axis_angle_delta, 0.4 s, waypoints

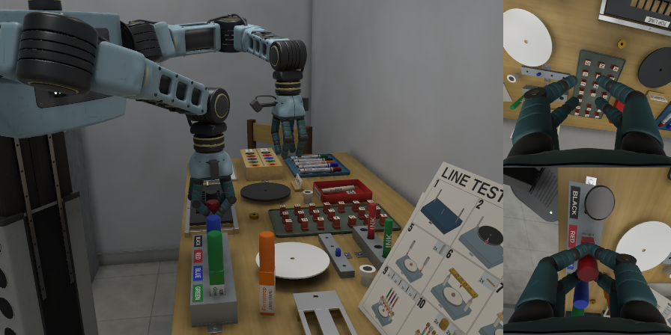R 384 67 139, 0 0 -100, 72 69 0, 0, tips 19 -3 127, 19 5 130, -19 4 129, -19 -3 129. L 435 323 215, 1 0 -100, -71 70 0, 26, tips 19 21 131, 19 -21 131, -19 -20 131, -19 20 131. Base. Camera 865 -627 487, -47 84 -29, 88 48 -2

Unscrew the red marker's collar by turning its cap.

right position: 0.0 0.0 0.0; rotation: -0.05 0.01 1.00 1.6; gripper: 2.5; thumb: 0.0 -1.7 0.4; index: 0.0 1.8 0.2; middle: 0.0 1.9 0.2; ring: 0.0 -1.6 0.3
left position: 0.0 0.0 0.0; gripper: 2.6; thumb: 0.0 0.0 0.0; index: 0.0 0.0 0.0; middle: 0.0 0.1 -0.1; ring: 0.0 -0.1 -0.1
base: 0.0 0.0 0.0
